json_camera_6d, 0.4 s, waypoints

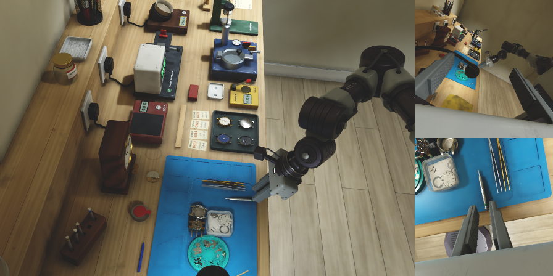R 121 147 1099, -51 54 67, 5 -76 65, 20. L -30 315 559, 11 -70 70, 96 -11 -26, 104. Camera 954, 7 -65 -76
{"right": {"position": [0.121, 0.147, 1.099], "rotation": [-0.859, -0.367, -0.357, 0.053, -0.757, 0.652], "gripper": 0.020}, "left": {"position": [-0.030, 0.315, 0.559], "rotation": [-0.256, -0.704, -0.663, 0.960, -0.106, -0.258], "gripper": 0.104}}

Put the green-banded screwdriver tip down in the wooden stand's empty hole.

{"right": {"position": [0.115, 0.164, 1.120], "rotation": [-0.856, -0.378, -0.352, 0.066, -0.755, 0.652], "gripper": 0.017}, "left": {"position": [-0.030, 0.315, 0.559], "rotation": [-0.256, -0.703, -0.663, 0.960, -0.106, -0.258], "gripper": 0.104}}
